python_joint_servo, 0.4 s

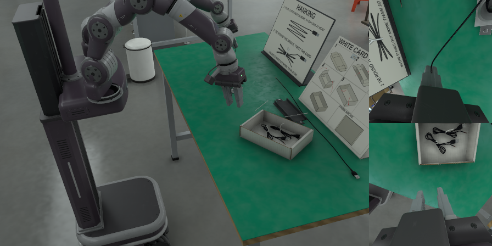R joints 26 20 25 82 1 43 -66, 484 -389 189, 16 -7 -98, 62 -77 16, 30. L joints 1 57 11 47 0 38 -109, 710 200 131, 43 1 -90, -86 32 -41, 2. Torso joints 687. Base. Camera 100 -1382 838, 17 81 -56, 97 -25 -7
right.servo_j([0.446, 0.346, 0.443, 1.430, 0.014, 0.742, -1.147])
right.gripper.move(0.030)
left.servo_j([0.018, 0.998, 0.200, 0.828, -0.004, 0.668, -1.910])
left.gripper.move(0.002)
torso.move(0.687)
base.move(0.000, 0.000, 0.000)

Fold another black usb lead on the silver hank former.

left.servo_j([0.065, 1.040, 0.240, 0.852, -0.008, 0.659, -1.788])
left.gripper.move(0.000)
